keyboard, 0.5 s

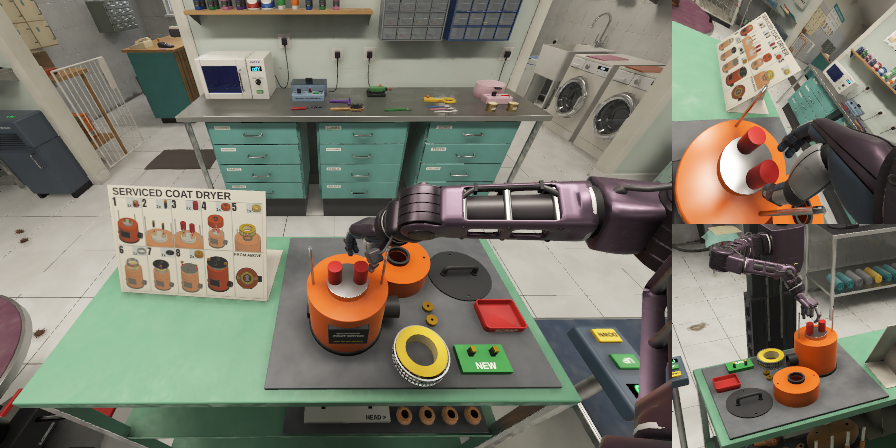R 52 409 357, 0 100 0, -58 0 81, 43, tips 13 12 105, 20 67 106, 5 67 105, -8 34 56, -18 33 50. Base. Camera 653, 0 66 75, 100 0 0

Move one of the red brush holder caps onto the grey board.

> f22 s1 x15 thumb 0 8 0 index 0 -9 0 middle 0 -8 0
